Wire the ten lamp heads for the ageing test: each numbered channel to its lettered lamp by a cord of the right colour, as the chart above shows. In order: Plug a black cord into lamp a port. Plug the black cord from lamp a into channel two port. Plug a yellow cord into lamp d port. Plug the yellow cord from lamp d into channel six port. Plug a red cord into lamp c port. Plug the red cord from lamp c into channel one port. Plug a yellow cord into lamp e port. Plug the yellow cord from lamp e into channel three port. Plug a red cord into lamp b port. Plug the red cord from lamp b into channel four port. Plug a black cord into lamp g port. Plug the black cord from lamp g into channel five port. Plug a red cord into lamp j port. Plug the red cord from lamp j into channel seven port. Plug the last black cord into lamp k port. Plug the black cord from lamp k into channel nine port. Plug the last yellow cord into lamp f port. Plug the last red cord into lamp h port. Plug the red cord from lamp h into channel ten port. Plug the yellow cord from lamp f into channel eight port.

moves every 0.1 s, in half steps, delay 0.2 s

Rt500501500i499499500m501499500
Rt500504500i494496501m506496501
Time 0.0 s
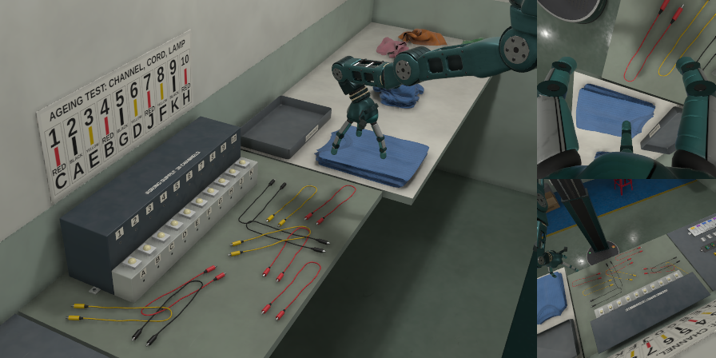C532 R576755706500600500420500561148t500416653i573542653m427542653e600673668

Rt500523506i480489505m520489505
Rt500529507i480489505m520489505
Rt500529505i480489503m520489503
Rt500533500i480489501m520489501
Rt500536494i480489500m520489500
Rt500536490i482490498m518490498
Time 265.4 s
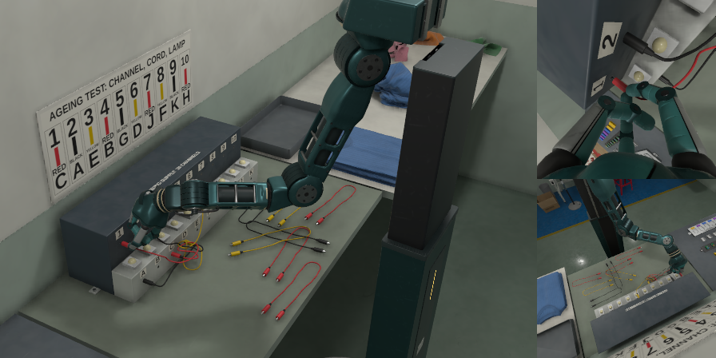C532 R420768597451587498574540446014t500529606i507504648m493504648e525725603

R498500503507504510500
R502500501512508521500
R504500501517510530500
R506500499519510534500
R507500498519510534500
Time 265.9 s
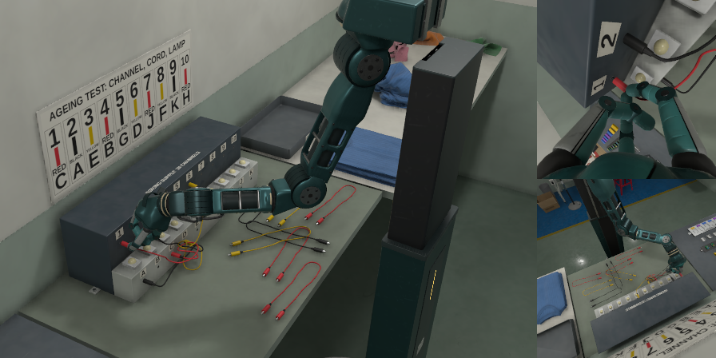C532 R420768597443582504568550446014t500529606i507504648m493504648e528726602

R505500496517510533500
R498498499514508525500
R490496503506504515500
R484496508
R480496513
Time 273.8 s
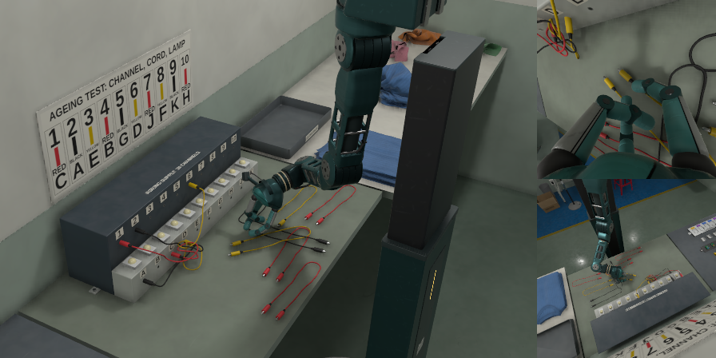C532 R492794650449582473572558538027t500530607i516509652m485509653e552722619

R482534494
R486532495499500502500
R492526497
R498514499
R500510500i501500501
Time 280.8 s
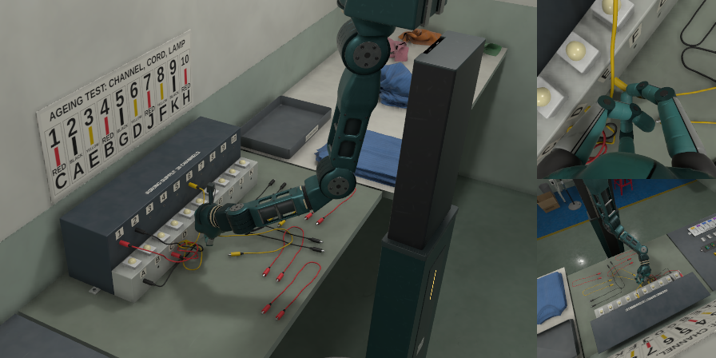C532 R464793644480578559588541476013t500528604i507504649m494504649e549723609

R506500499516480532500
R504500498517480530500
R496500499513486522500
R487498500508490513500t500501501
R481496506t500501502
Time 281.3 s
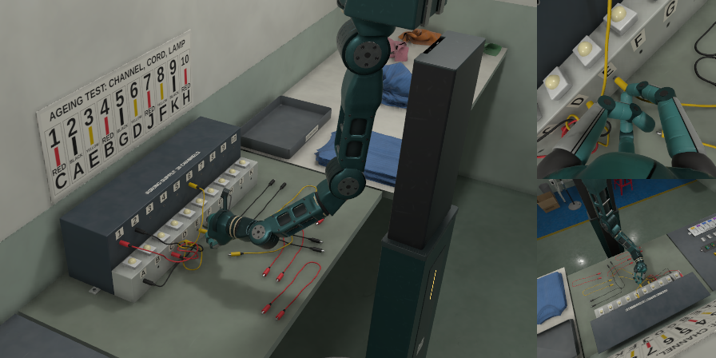C532 R465793644454562564578562496014t500529604i507504649m493504650e553723609

R477496510
hold
hold
R496498502
R505498496
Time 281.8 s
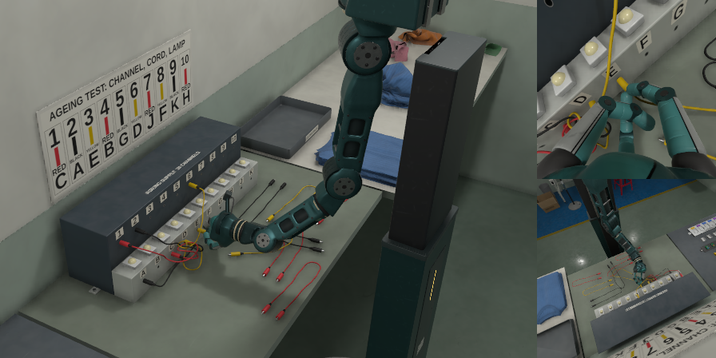C532 R463793644448557564575566501015t500530606i508505649m493504649e550723609

R507498498
hold
hold
hold
Ri508505499m492505499
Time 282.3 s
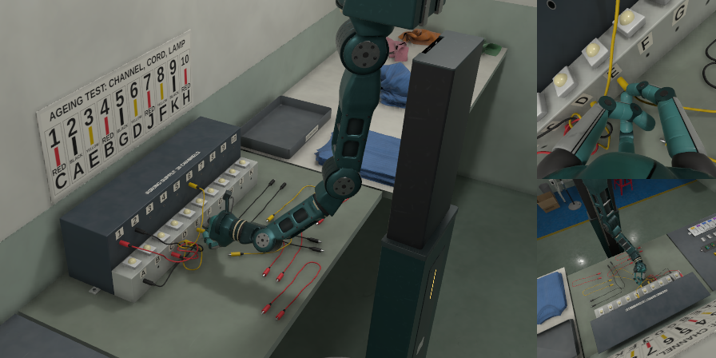C532 R463793644448557564574567501015t500530606i508504649m493504650e551723609

hold
Rt500500501
Ri507504502m492504502
Rt500499498i503502503m497502503
Ri500500503m499500503
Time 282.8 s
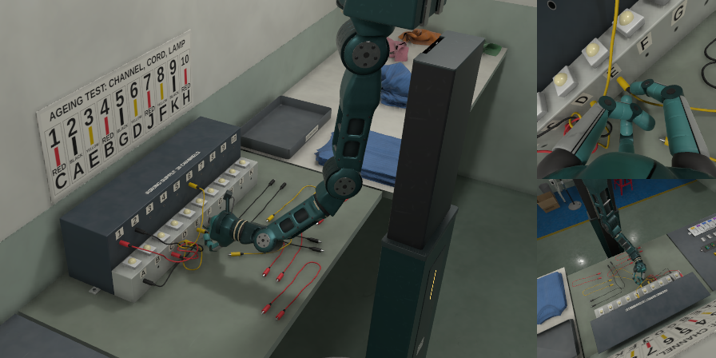C532 R463793644448557564574567501024t500530606i514508648m487508648e551723609

hold
Ri498499501
Rm501499501
Rt500500501
Rt500501501
Rt500501502
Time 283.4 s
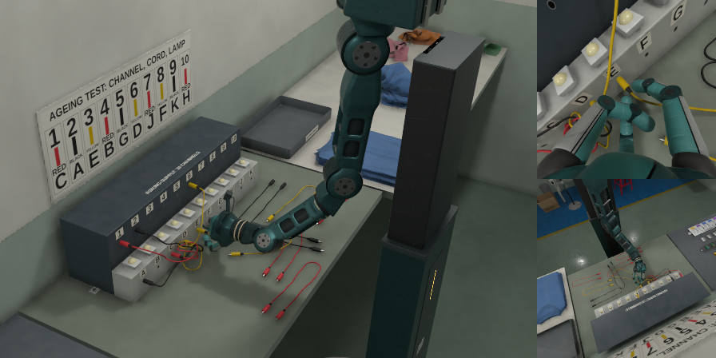C532 R464793644448557564574567501027t500529604i516509652m484509652e551723609

R500496500
R502480497
R507460498497500500500
R510446497491496496500
R512444501486490492500
R512450501480482487500
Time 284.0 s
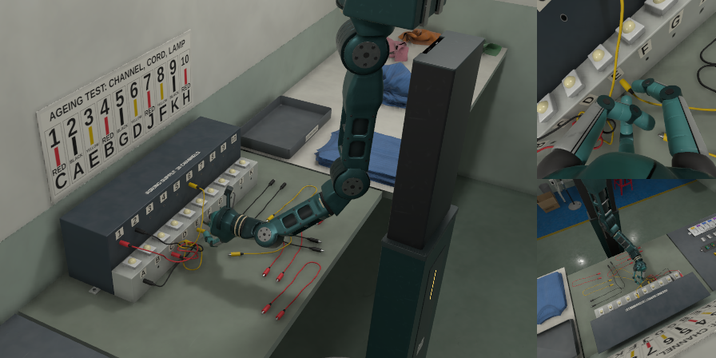C532 R465786643448559562575566500027t500530606i515509652m485509653e560723609

R510462503476476485500
R507472500481478488500
R509488502487484490500
R507494500490486493500
R503488500491486496500
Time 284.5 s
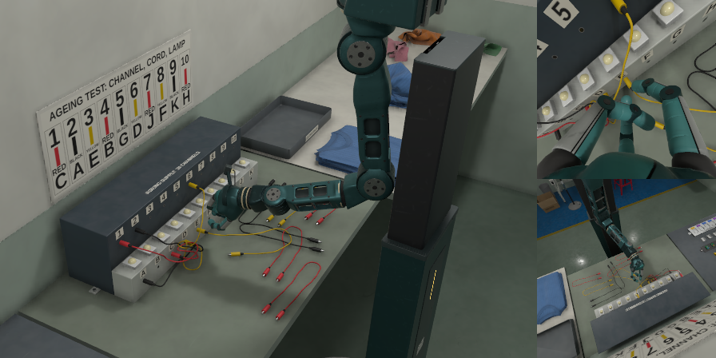C532 R467778643447573544581558502027t500530606i515509652m485509653e571721606

R504488501488482496500
R509492502485474496500
R510492503482468497500
R510494503484466498500
R510496503487470500500
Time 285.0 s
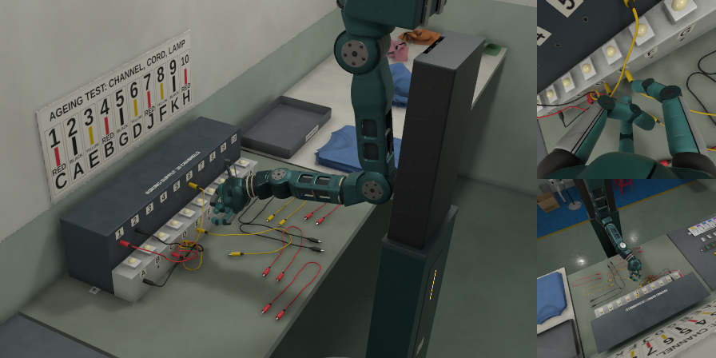C532 R469776643444580523583555512027t500530606i515509652m485509653e571721600

hold
R503498500497494500500
R501500498
hold
B498500500
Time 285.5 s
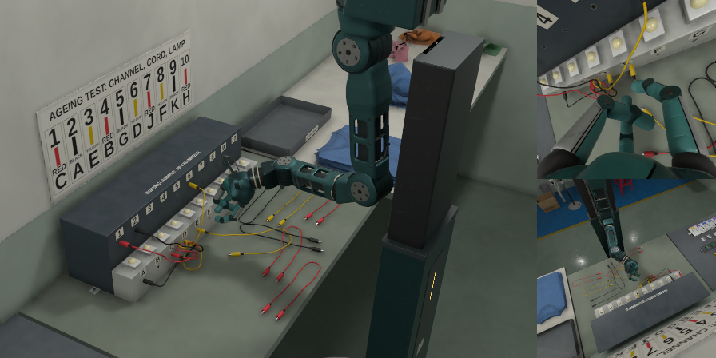C532 R470775643441580511580556520027t500530606i515509652m485509653e567722599

B489500500
B477500500
B471500500
B478500500
hold
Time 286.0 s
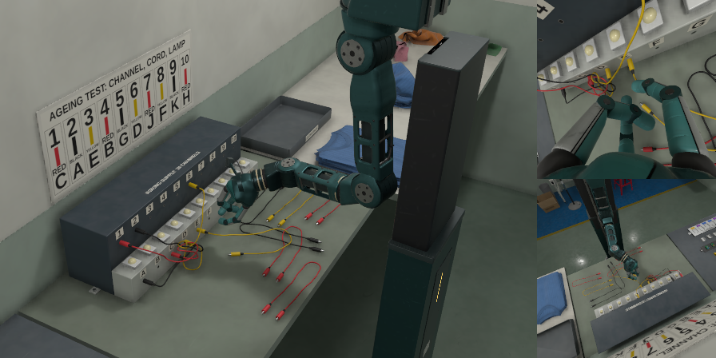C532 R474776640442581510581555520027t500530606i515509652m485509653e570722597

hold
hold
hold
hold
hold
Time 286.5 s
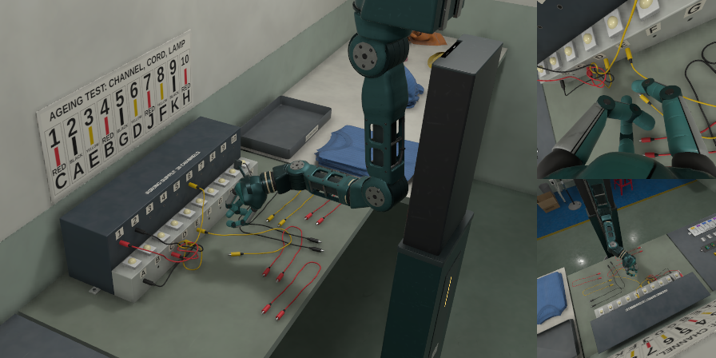C532 R478776639442581511581556520027t500530606i515509652m485509653e575722594

hold
hold
hold
R508506503496494499500
R523510502488486499500
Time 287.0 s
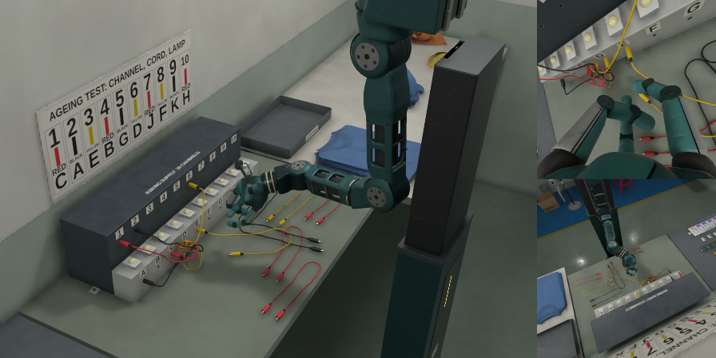C532 R479775638441580511580556520027t500530606i515509652m485509653e575722594

R539526502484478498500
R545546504480474497500
R541566506481474496500
R532574507482476494500
R522562504488482496500
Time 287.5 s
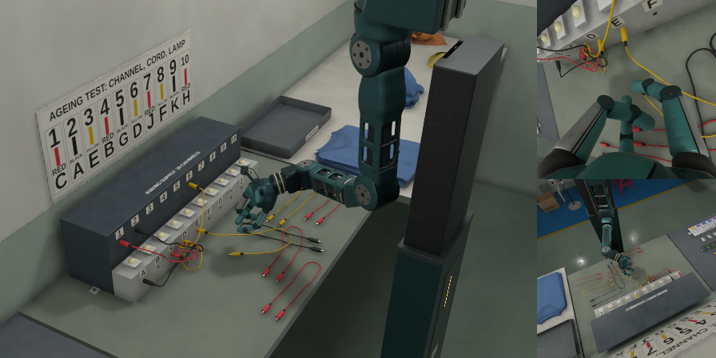C532 R487782638442581492577558526027t500530606i515509652m485509653e570722595

R516542502492490497500
R511522498497494498500
R506510499
hold
hold
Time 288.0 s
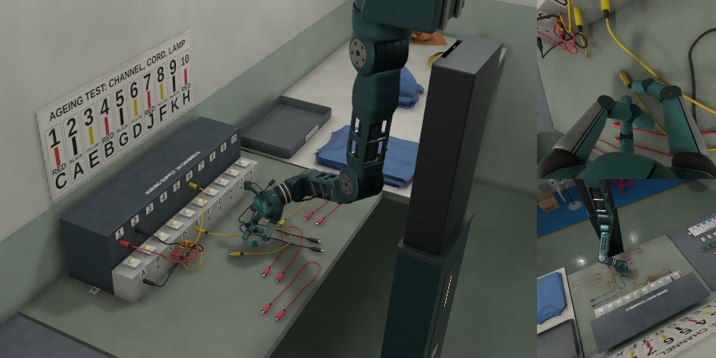C532 R492794638446581479575558530027t500530606i515509652m485509653e563723605

hold
hold
R496508492498512499500
R491518486498526499500
R487526480500536500500
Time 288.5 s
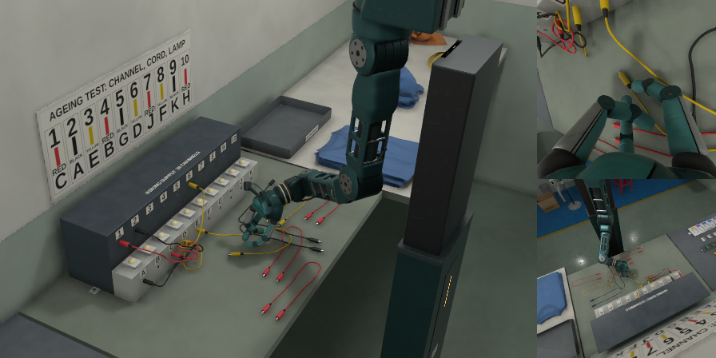C532 R491794638446581479576558530027t500530606i515509652m485509653e562723606

R486530479500538500500
R491534486500528500500
R495532494500514500500
R497520500
Ri501500501
